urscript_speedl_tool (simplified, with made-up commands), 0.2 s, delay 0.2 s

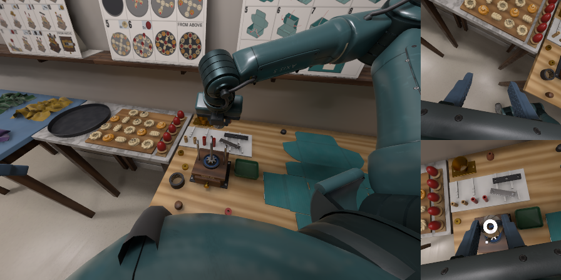R 28 278 354, 7 87 49, 99 1 -15, 38. L -429 249 154, -2 86 50, 100 0 4, 63. Base. Head -20 46. Camera 530, 0 72 70, 100 0 0

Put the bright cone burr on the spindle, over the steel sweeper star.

right: speedl(in_tool([-0.115, -0.026, 0.016, -0.04, -0.01, 0.05]), a=5)
right: rq_move(255)
left: speedl(in_tool([0.000, 0.000, 0.000, 0.00, 0.00, 0.00]), a=5)
left: rq_move(110)
set_base([0.000, 0.000, 0.00])
set_head([0.00, 0.00])
